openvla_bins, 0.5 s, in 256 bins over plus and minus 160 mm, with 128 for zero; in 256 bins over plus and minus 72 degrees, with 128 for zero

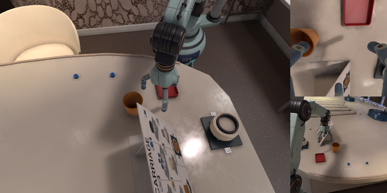R 59 -14 689, -1 54 84, 92 33 -21, 123, tips 0 -70 146, 60 35 147, -60 34 147. Base. Camera 723, 1 -54 -84

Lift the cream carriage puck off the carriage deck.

220 147 116 128 128 128 221 128 128 128 128 128 128 128 128 128 128 128 128
